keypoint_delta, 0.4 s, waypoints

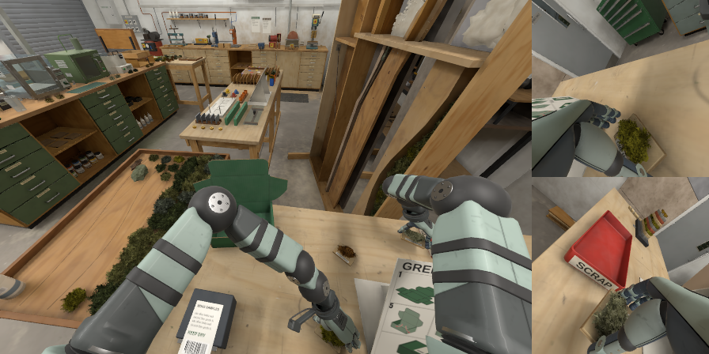R 534 594 320, 0 100 -1, 86 0 -52, 69, tips 13 -2 105, 17 81 107, 3 79 105, -11 78 102. L 181 642 63, 1 100 1, -80 0 60, 81, tips 12 10 103, 18 -89 104, 4 -90 105, -11 -90 102. Base. Head 0 43. Camera 666, 0 68 73, 100 0 0

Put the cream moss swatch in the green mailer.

R500466499513500492487500508t499509501i500499500m500496500r500497500 L500500500t500500500i500501500m500500500r500500500 B500500500
